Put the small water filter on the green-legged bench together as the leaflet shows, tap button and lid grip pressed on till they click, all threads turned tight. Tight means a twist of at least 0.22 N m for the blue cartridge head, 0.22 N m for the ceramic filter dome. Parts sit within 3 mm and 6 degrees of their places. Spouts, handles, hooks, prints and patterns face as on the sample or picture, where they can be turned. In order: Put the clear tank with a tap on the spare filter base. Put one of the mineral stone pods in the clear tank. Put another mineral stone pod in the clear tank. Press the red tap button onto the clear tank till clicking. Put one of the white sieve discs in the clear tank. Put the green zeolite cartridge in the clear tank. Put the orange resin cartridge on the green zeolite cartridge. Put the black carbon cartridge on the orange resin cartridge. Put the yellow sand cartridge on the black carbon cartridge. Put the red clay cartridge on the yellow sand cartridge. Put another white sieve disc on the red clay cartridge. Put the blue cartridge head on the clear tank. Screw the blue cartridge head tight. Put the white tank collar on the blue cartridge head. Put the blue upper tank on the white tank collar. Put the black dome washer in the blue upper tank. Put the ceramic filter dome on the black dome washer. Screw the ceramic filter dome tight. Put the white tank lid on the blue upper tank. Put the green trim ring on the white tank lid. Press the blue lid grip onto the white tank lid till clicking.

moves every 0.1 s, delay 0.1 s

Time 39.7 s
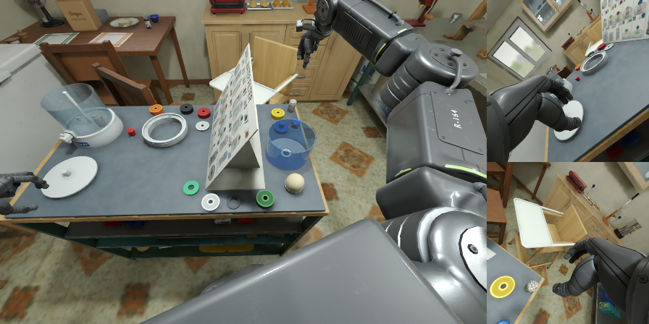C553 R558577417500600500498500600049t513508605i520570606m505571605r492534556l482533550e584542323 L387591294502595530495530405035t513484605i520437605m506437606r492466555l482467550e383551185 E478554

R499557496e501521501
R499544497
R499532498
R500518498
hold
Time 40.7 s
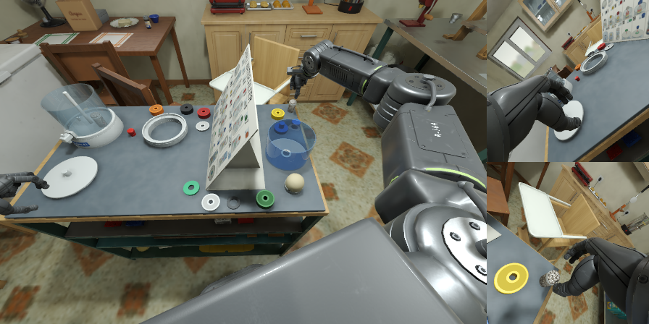C553 R558604416500600500498500600047t513509605i520569606m505569605r492534556l482533550e586552323 L387592294501595530495530405035t513484605i520437605m506437606r492466555l482467550e383551185 E478554

R504525500t500505500i500495500m500495500
R502524499t500504500i500495500m500495500
R501520498t500504500i500494500m500495500
R500512499501500500500t500504500i500494500m500495500
Rt500504500i500494500m500495500
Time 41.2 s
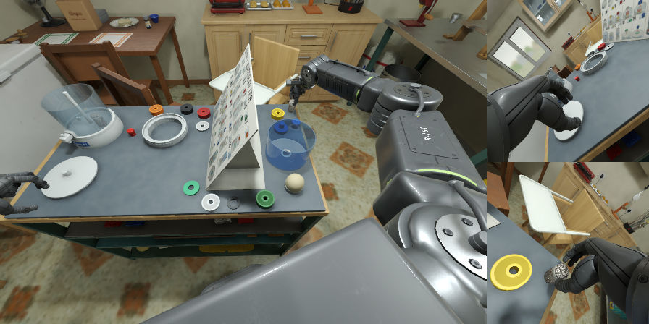C553 R559614416500600500498500600033t513516605i520561606m505561605r492534556l482533550e585556323 L387592294501595530495530405035t513484605i520437605m506437606r492466555l482467550e383551185 E478554

R500501499t500504500i500494500m500495500
Rt500504500i500494500m500495500
Rt500499500i500499500m500495500
Rt500503499i500497499m500499499
Rt501509498i499496498m500498498r500500499l500500499
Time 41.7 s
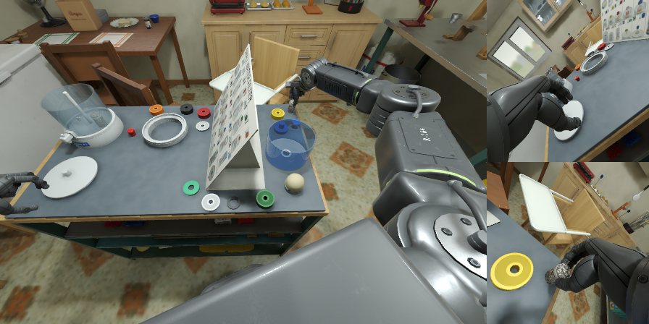C553 R559615416500600500498500600026t513517605i520556606m505555606r492534556l482533550e584557323 L387592294501595530495530405035t513484605i520437605m506437606r492466555l482467550e383551185 E478554

Rt501514497i499494498m500497498r500500497l501500498
hold
Rt501511498l501500498
Rm500496499r500500498l501500498
Rr500500498
Rr500500498l500500498
R500496499
R500484499r500500498l500500498
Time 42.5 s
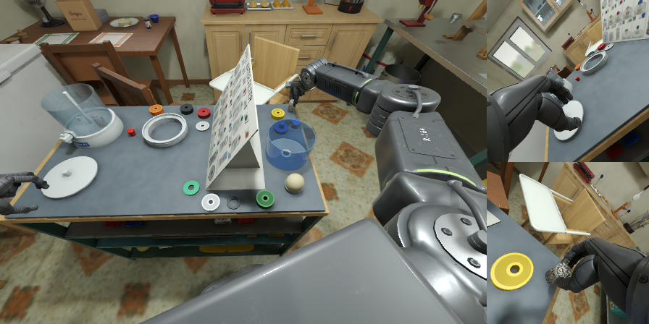C553 R559615416500600500498500600024t513520604i520556605m505556605r492533551l483533547e584557323 L387592294501595530495530405035t513484605i520437605m506437606r492466555l482467550e383551185 E478554

R500469499
R500449499
R501433499r500501498l500501499e505472500
R501423498e502468500
R500418498e497467501
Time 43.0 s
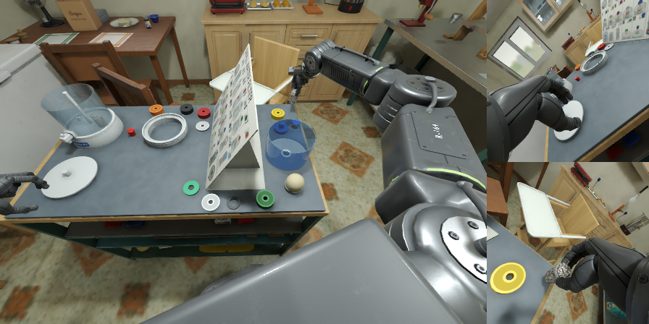C553 R559600417500600501498499600024t513520604i520556605m505556605r492534549l482533545e587551322 L387591294501595530495530405035t513484605i520437605m506437606r492466555l482467550e383551184 E478554

R500417498500499500500e492468503
R500416499e485467504
R500416499r500501499l500501499e479465504
R499416498
R496417495
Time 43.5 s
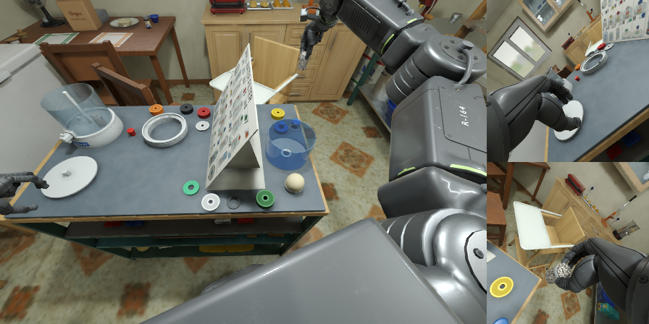C553 R559564417500600501497499600024t513520604i520556605m505556605r492534548l482534544e583536323 L387591294501595530495530405035t513484605i520437605m506437606r492466555l482467550e383551185 E478554

R490422490500499500500
R473436478e481463494
R457455466e501467487
R445479456e515471482
R439498451e516473481
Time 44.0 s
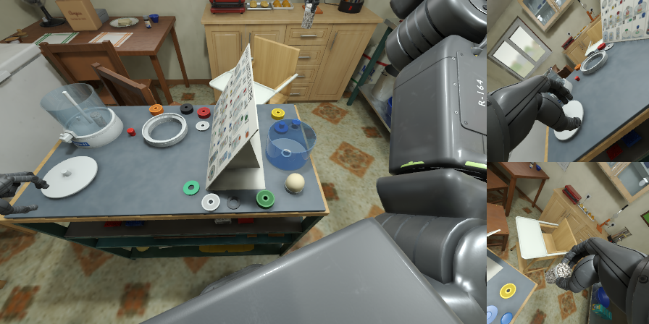C554 R550533411500600501496499600024t513520604i520556605m505556605r492535547l482535543e575520322 L387591294502595530495530405035t513484605i520437605m506437606r492466555l482467550e383551184 E478554

R436510449499499500500e508471482
R434514449e497471484
R433515451e486475490
R431514454e475476493
R429513457e465478496
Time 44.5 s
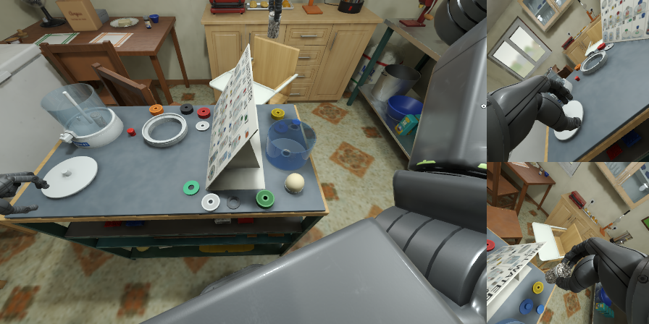C553 R522534390501600501495499600024t513520604i520556605m505556605r492535547l482535543e577507315 L387591294502595530495530405035t513484605i520437605m506437606r492466555l482467550e383551185 E478554

R427513461e457482499
R425512465499499501500e450488502
R424512470e443493503
R423512474e436495500
R422511477e429497495
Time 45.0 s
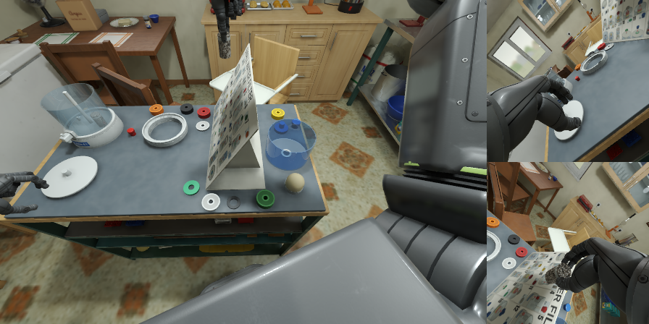C553 R486540373501600500495500600024t513520604i520556605m505556605r492535547l482535543e552499314 L387591294501595530495530405035t513484605i520437605m506437606r492466555l482467550e383551185 E478554

R421511481500499501500e425504492
R421510484e422514491
R420511485e421530493
R422513486e421545492
R430522488500499501500e426554490
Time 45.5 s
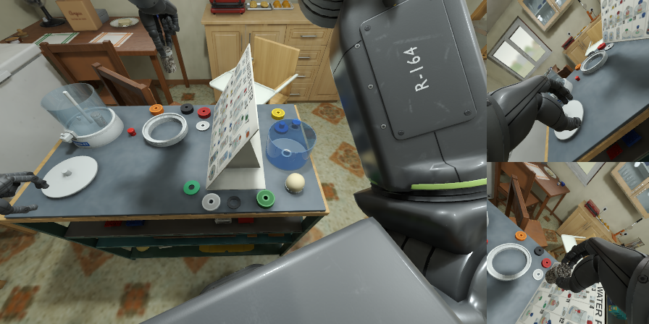C553 R454544366501600500494500600024t513520604i520556605m505556605r492535547l482535543e526503311 L387591294501595530495530405035t513484605i520437605m506437606r492466555l482467550e384551185 E478554

R442531490e434556483
R464535493e457544489
R483532496e480530497
R496521499
hold
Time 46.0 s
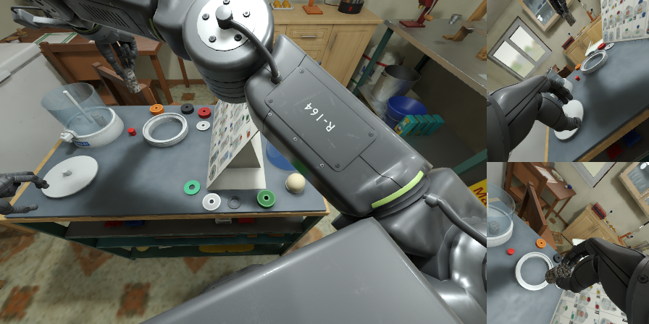C553 R431558362500600499493501600024t513520604i520556605m505556605r492535547l482535543e502524308 L387591294502595530495530405035t513484605i520437605m506437606r492466555l482467550e384551185 E478554

hold
hold
hold
hold
hold
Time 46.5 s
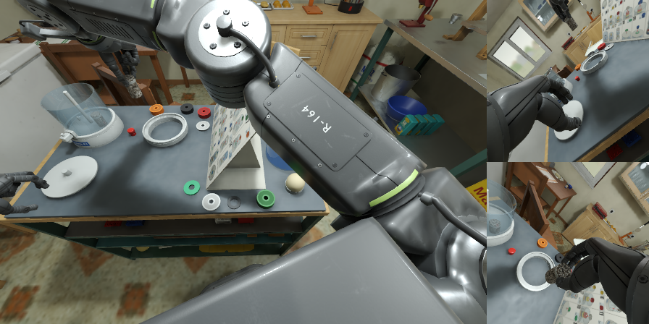C553 R430559362500600500493500600024t513520604i520556605m505556605r492535547l482535543e502524308 L387591294502595530495530405035t513484605i520437605m506437606r492466555l482467550e384551185 E478554

R504499500
R504499500
hold
hold
hold
B500501500
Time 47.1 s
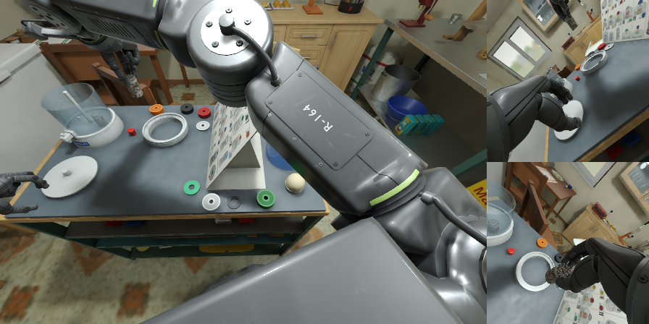C553 R431559363500600500493500600024t513520604i520556605m505556605r492535547l482535543e503524308 L387591294502595530495530405035t513484605i520437605m506437606r492466555l482467550e384551185 E478554

B501505498
B503511496
B505517493
B506523491
B507529489
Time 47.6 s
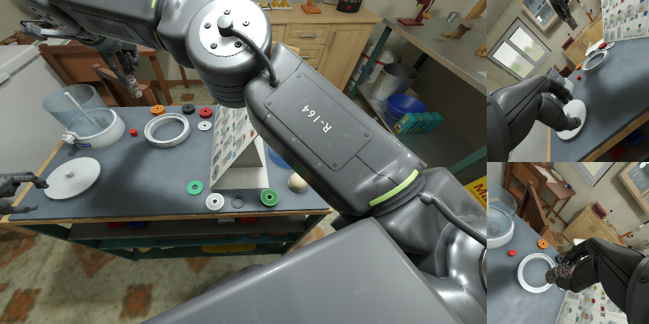C553 R430559363500600500493500600024t513520604i520556605m505556605r492535547l482535543e502524308 L387591294501595530495530405035t513484605i520437605m506437606r492466555l482467550e385551184 E478554

B509535487
B511540485
B512544484
B512547482
B514551480
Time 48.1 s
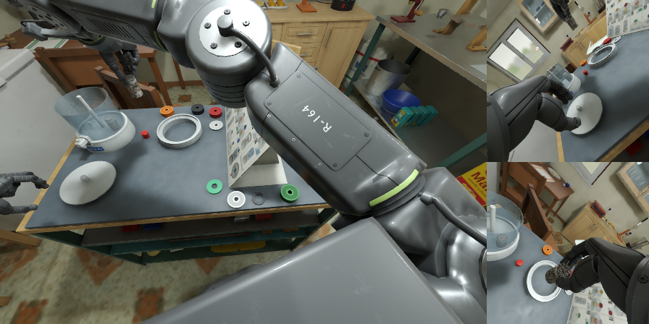C553 R431559363500600500493500600024t513520604i520556605m505556605r492535547l482535543e504524308 L387591294502595530495530405035t513484605i520437605m506437606r492466555l482467550e387551184 E478554

B515555479
B515557479
B516559478
B516560477
B516561477
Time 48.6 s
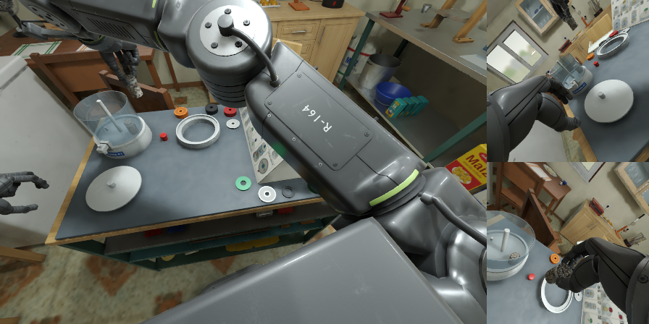C553 R431559363500600500493500600024t513520604i520556605m505556605r492535547l482535543e505524309 L387591294502595530495530405035t513484605i520437605m506437606r492466555l482467550e388551184 E478554

B517561477
B517561477
B516560477
B516558478
B515556479
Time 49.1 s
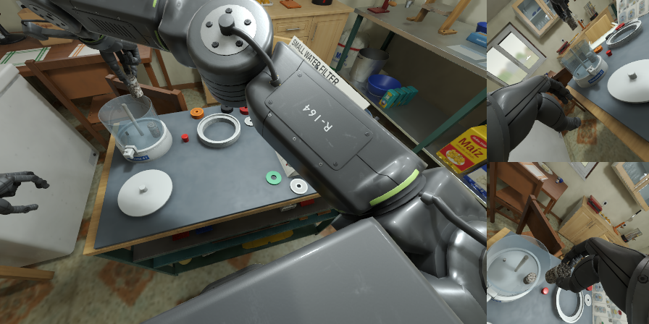C553 R431559363500600500493500600024t513520604i520556605m505556605r492535547l482535543e505524308 L387591294502595530495530405035t513484605i520437605m506437606r492466555l482467550e388551184 E478554

B514553480
B513549481
B512545483
B511541484
B510537486
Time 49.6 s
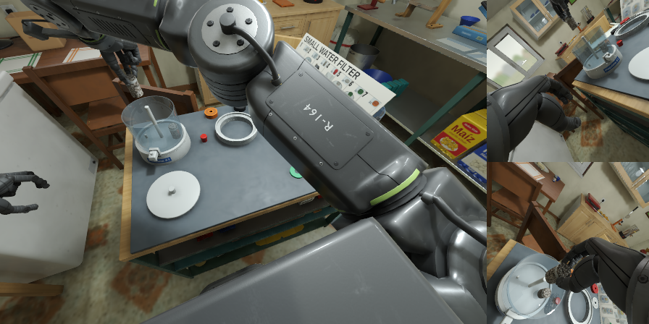C553 R431559363500600500493500600024t513520604i520556605m505556605r492535547l482535543e505524309 L388591294502595530495530405035t513484605i520437605m506437606r492466555l482467550e387551184 E478554

B508532488
B507526490
B505520493
B504514495
B502508497
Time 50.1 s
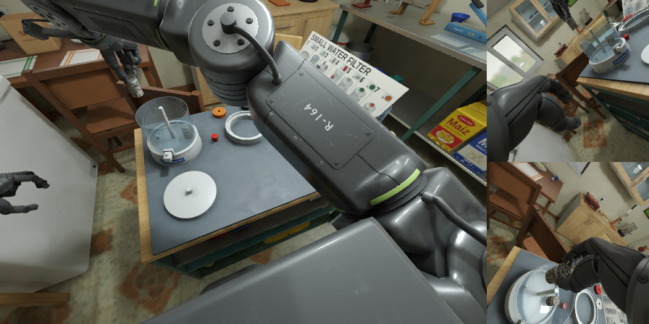C553 R431559363500600500493500600024t513520604i520556605m505556605r492535547l482535543e504524308 L388591294502595530495530405035t513484605i520437605m506437606r492466555l482467550e385551185 E478554

hold
hold
R504513498
R505527498
R504535499e510516513
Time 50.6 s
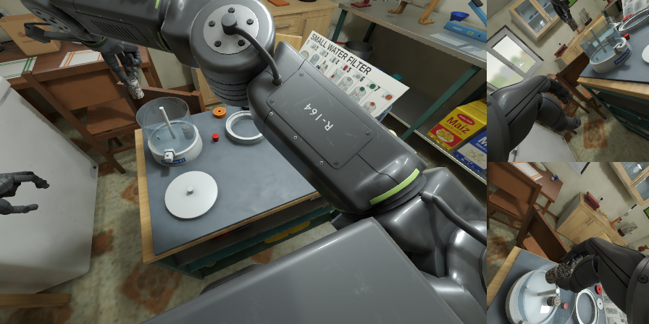C553 R431561363500600500493500600024t513520604i520556605m505556605r492535547l482535543e503524309 L387591294501595530495530405035t513484605i520437605m506437606r492466555l482467550e384551185 E478554

R505532500e508516512
R504521499
hold
hold
hold
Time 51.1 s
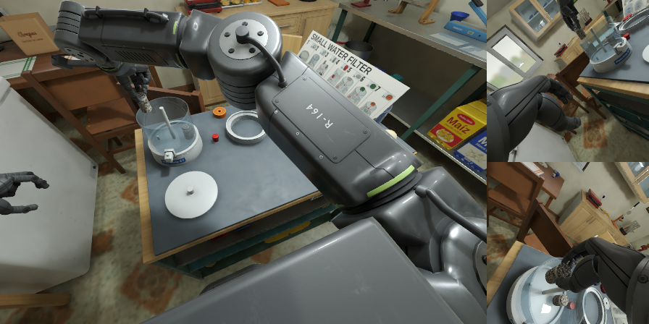C553 R432572362500600500493500600024t513520604i520556605m505556605r492535547l482535543e507529313 L387591294502595530495530405035t513484605i520437605m506437606r492466555l482467550e384551185 E478554

hold
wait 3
R501499499
hold
hold
hold
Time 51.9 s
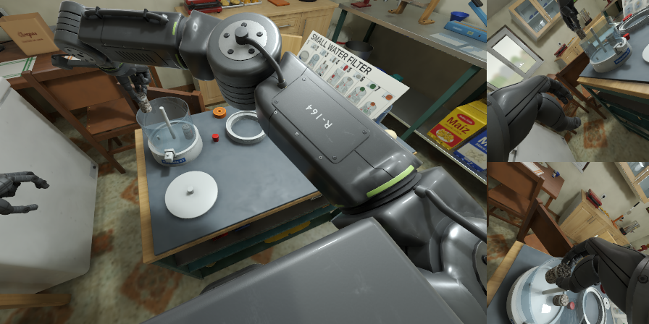C553 R432572363500600500493500600024t513520604i520556605m505556605r492535547l482535543e506529313 L387591294502595530495530405035t513484605i520437605m506437606r492466555l482467550e384551185 E478554

R498506498500500501500
R496514496500500502500
R496523496e497520503
R499528497e499522505
R501532499e499521504
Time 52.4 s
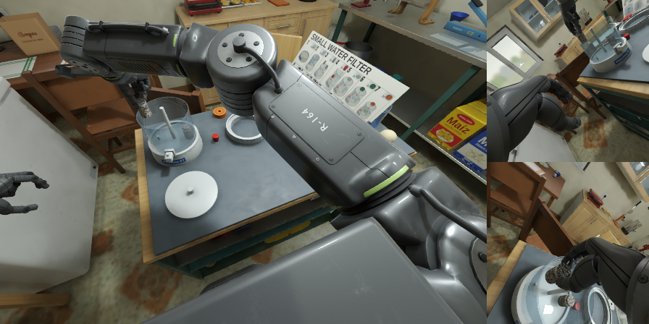C553 R430578362499600500493500600024t513520604i520556605m505556605r492535547l482535543e506532314 L387591294502595530495530405035t513484605i520437605m506437606r492466555l482467550e384551185 E478554

R502533500e499521503
R502533499e499524503
R502532499e498524502
R501529499e498519499
R502525499e499516499
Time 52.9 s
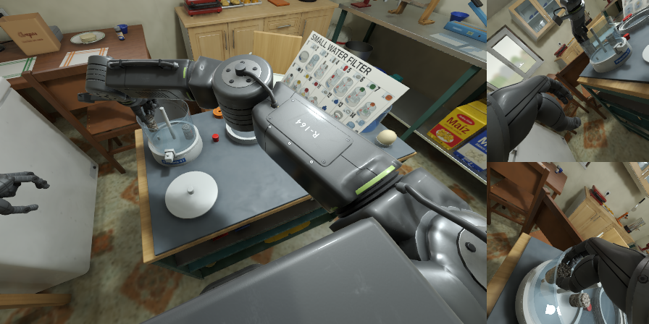C553 R430592362498600500493500600024t513520604i520556605m505556605r492535547l482535543e506542316 L387591294502595530495530405035t513484605i520437605m506437606r492466555l482467550e384551185 E478554

R502515499e499511499
Re499509500
hold
hold
hold
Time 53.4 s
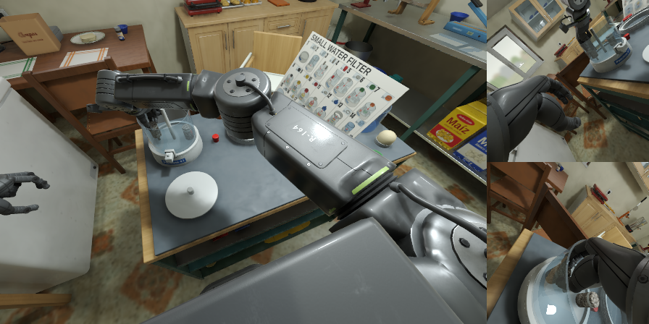C553 R430598362498600500493500600024t513520604i520556605m505556605r492535547l482535543e506547316 L387592294502595530495530405035t513484605i520437605m506437606r492466555l482467550e384551185 E478554

hold
R501499499
R501501499
R502504499
R502505499
R502506499
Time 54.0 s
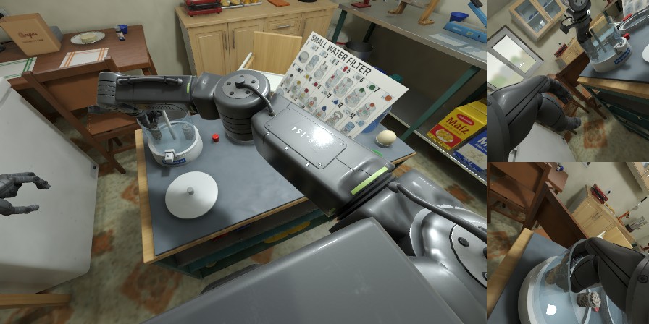C553 R430600362499600500493500600024t513520604i520556605m505556605r492535547l482535543e506548316 L387592294502595530495530405035t513484605i520437605m506437606r492466555l482467550e384551185 E478554

R501506499
R501506499
R501505499
R502503499
hold
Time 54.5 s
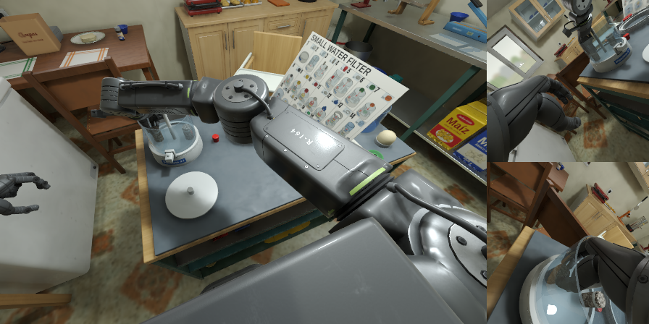C553 R430602362499600500493500600023t513520604i520556605m505556605r492535547l482535543e506549316 L387592294502595530495530405035t513484605i520437605m506437606r492466555l482467550e384551185 E478554

hold
Rt501507499i500497500m500497499r500501500 Lt500504500i500496500m500496500
R502500499t500502500i500499500m500499500r500501500 Lt500506500i500494500m500494500
Rt500499500i500501500m500501500r500499500 Lt500505500
Rt500499500i500501500m500502500r500499500
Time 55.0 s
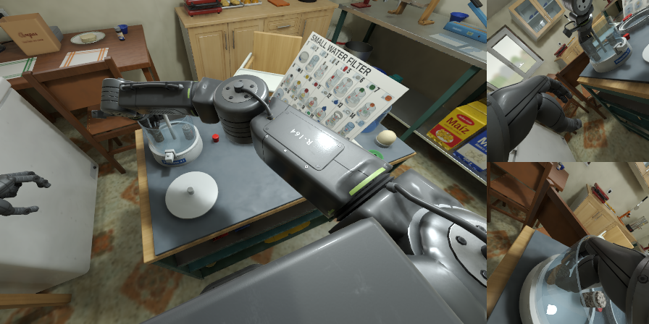C553 R430603362499600500493500600025t513518605i520557606m505557605r492536547l482535543e506549316 L387592294502595530495530405044t513489605i520432605m506432606r492466555l482467550e384551185 E478554

Rt500498500i500502500m500502500
Rt500498500i500503500m500503500
Rt500496500i500504500m500503500
Ri500504500m500503500
Rt500497500
Rt500498499i500503499
hold
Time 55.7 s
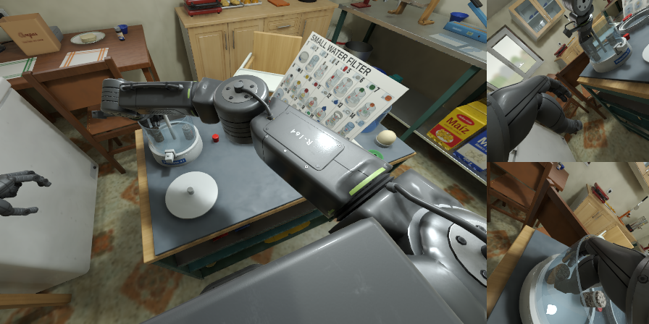C553 R430603362499600500493500600034t513514605i520561606m505561605r492535547l482535543e506549316 L387592294502595530495530405046t513490605i520431605m506431606r492466555l482467550e384551185 E478554

hold
R501495500
R501483500t500502501m500501500r500499508l500498507
R501467500t500505500i500500501m500499499 L505498501
R501448499t501509499i500497500m500496499r499500504l500499504 L514495505500500501500
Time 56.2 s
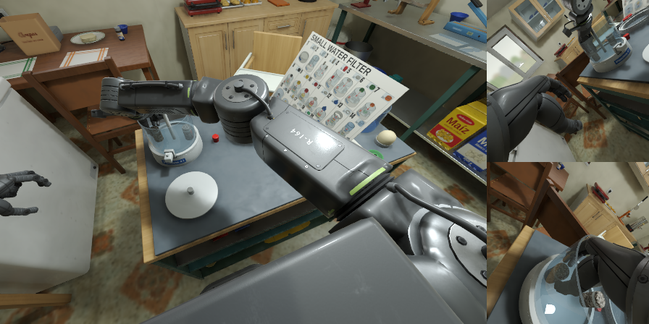C553 R430601362499600499493500600035t513513604i519561605m505562605r492534549l482534544e506549316 L387592294502595530495530405046t513490605i520431605m506431606r492466555l482467550e384551185 E478554

R505437499501499500500t500501500i501501500m500501500 L527492510499501502500
R516436498501496500500r500500501l501500501e519465509 L543488518498502504500
R532445499503493501500e540458518 L555485524497502505500
R554465499505489501500e567455525 L565482530497502506500
R572485497505487501500e586465527 L570482533497503506500
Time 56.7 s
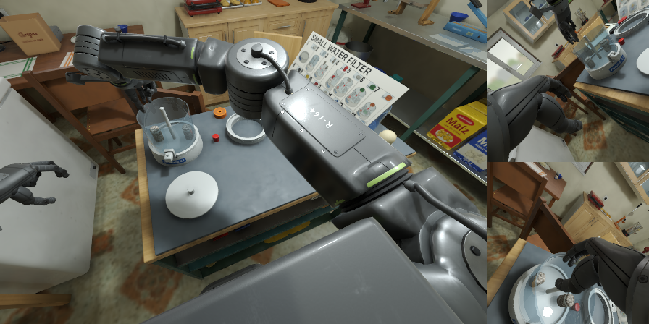C553 R434577362498600502489498599033t513516604i520562605m505562605r492534555l482533550e513535319 L400588300498596528493528404046t513490605i520431605m506431606r492466555l482467550e381549193 E478554

R583498495505486501500e595478523 L572482536497503506500
R586504495504487501500e596491515 L571483538496503506500
R585506495504487501500e594500506 L570485541496503506500
R584509495504488500500e592508498 L568487544496503506500
R583511495504488500500e591513489 L566489547497503506500
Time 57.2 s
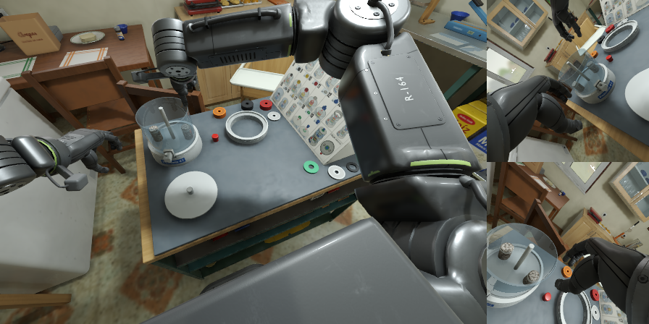C553 R467573361494599510470488595034t513516604i520563605m505563605r492534555l483533550e552524327 L429581316490597522486521403046t513490605i520431605m506431606r492466555l482467550e379538228 E478554

R584513495504488501500e591518480 L564491550497502506500e544478584
R583516495504487502500e591524469 L560494554498502506500e551483577
R583518495504486502500e589530458 L556497558498503505500e555489569
R582520495505485503500e584535448 L552500562497503505500e560496562
R581520495505485503500 L547504564497503505500e563503556
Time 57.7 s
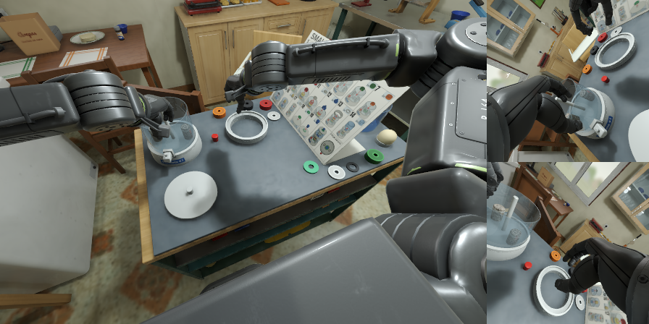C554 R502579359490598516453481586034t513516604i520563605m505563605r492534555l483533550e592533317 L456577339482597517481514403046t513490605i520431605m506431606r492466555l482467550e397528264 E478554

R580521495505485503500 L545509565497503506500e567509550
R577521495505486503500 L541519561498503506500e568516543
R570520496505488503500 L533537550498504507500
R559517497504490502500 L523554537497504507500
R544512498503493501500 L512562521498503506500e532552517
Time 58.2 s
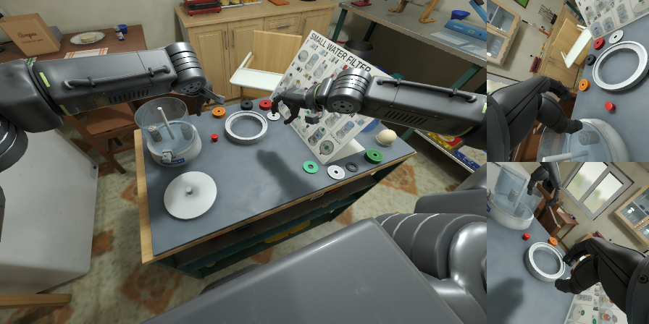C554 R536588358480596521437472572034t513516604i520563605m505563605r492534555l483533550e620549288 L475584365474596512476506403046t513490605i520431605m506431606r492466555l482467550e426533286 E478554

R529508498502495500500 L503561509498503505500e519555510
R515504498501497500500 L498550502e509549504
Re501504496 L497536499499501502500e505537500
L498519499
hold
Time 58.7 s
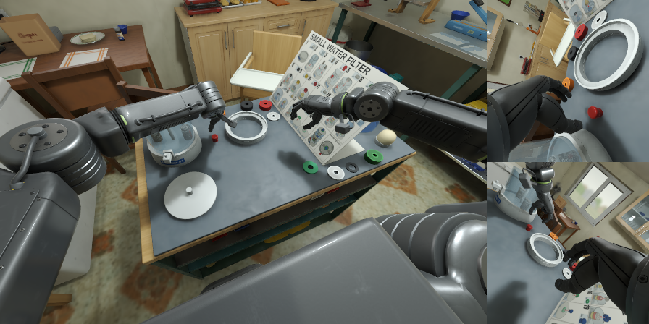C554 R549592357477595522432469566034t513516604i520563605m505563605r492534555l483533550e624553277 L478608371468594509473500404046t513490605i520431605m506431606r492466555l482467550e435553290 E478554

hold
hold
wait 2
L498500498
R497499498 L497499498
hold
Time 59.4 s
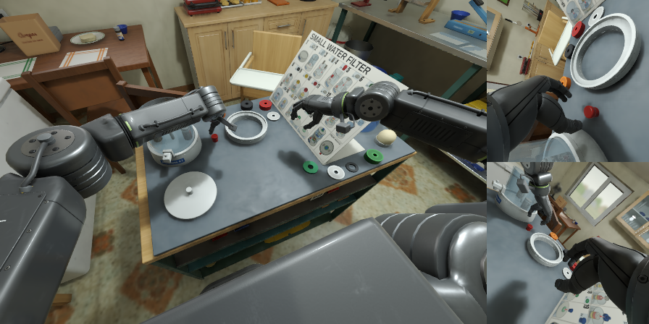C554 R549592357477595522432469566034t513516604i520563605m505563605r492534555l483533550e624554277 L478610371467594509473500404046t513490605i520431605m506431606r492466555l482467550e435555290 E478554

R497499498
hold
hold
L500508498t500497500i500501500m500502500e502511499
L499516498501501501500t500494500i500505500m500505500e502520498
